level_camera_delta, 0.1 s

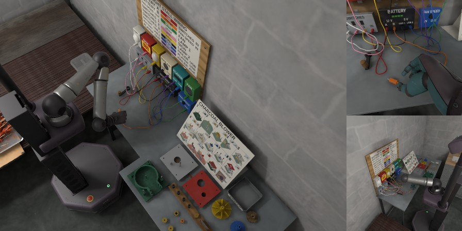R -306 1592 929, -15 79 60, 97 0 24, 10, tips 15 29 124, 16 64 125, 6 44 74, -10 40 66, -21 39 59. Base. Camera 1634, 1 87 50, 100 -1 0

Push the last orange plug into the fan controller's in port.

R494516521500500500499t500500500i500500500m500500500r500500499l500500500
